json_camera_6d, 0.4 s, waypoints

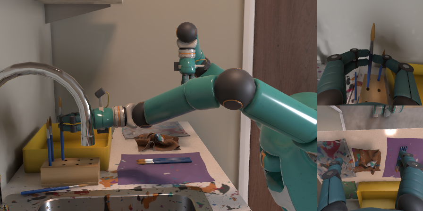R 102 -25 1407, 1 98 18, 11 18 -98, 126, tips 0 -75 146, 12 74 147, -12 74 147. L -270 42 1051, -98 7 -16, -17 -18 97, 5, tips 0 12 129, 12 -9 131, -12 -10 131. Base. Camera 412, -1 -98 -18
{"right": {"position": [0.102, -0.025, 1.407], "rotation": [0.994, -0.034, 0.105, 0.109, 0.181, -0.977], "gripper": 0.126, "thumb": [0.000, -0.075, 0.146], "index": [0.012, 0.074, 0.147], "middle": [-0.012, 0.074, 0.147]}, "left": {"position": [-0.270, 0.042, 1.051], "rotation": [-0.037, -0.981, -0.189, -0.172, -0.180, 0.968], "gripper": 0.005, "thumb": [0.000, 0.012, 0.129], "index": [0.012, -0.009, 0.131], "middle": [-0.012, -0.010, 0.131]}, "base": [0.000, 0.000, 0.000]}

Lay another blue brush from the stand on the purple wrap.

{"right": {"position": [0.102, -0.025, 1.407], "rotation": [0.994, -0.034, 0.105, 0.109, 0.181, -0.977], "gripper": 0.126, "thumb": [0.000, -0.075, 0.146], "index": [0.012, 0.074, 0.147], "middle": [-0.012, 0.074, 0.147]}, "left": {"position": [-0.155, 0.029, 1.096], "rotation": [-0.446, -0.867, -0.224, -0.144, -0.178, 0.974], "gripper": 0.000, "thumb": [0.000, 0.010, 0.128], "index": [0.012, -0.007, 0.130], "middle": [-0.012, -0.008, 0.130]}, "base": [0.000, 0.000, 0.000]}
